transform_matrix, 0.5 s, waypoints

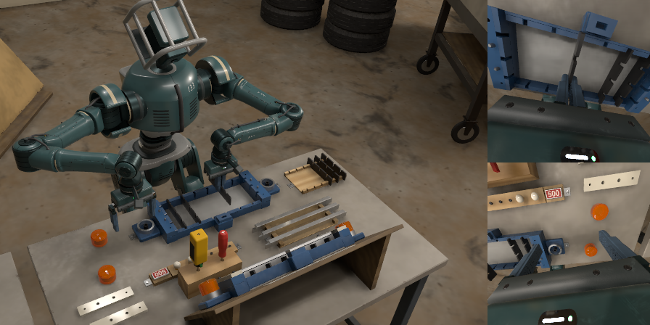R 401 -316 202, 0 1 -100, 0 -100 -1, 110. L 325 55 99, 0 0 -100, -10 -100 0, 4. Base. Camera 1432 -777 1296, -60 51 -61, 60 80 7
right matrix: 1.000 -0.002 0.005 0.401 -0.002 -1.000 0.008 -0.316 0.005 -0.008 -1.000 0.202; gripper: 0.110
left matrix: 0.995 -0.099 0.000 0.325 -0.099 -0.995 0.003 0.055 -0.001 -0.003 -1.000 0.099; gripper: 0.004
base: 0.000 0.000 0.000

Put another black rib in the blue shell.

right matrix: 1.000 -0.002 0.001 0.401 -0.002 -1.000 0.003 -0.316 0.001 -0.003 -1.000 0.202
left matrix: 0.995 -0.100 0.004 0.314 -0.100 -0.995 0.001 -0.005 0.004 -0.002 -1.000 0.074; gripper: 0.000
base: -0.001 0.000 0.000
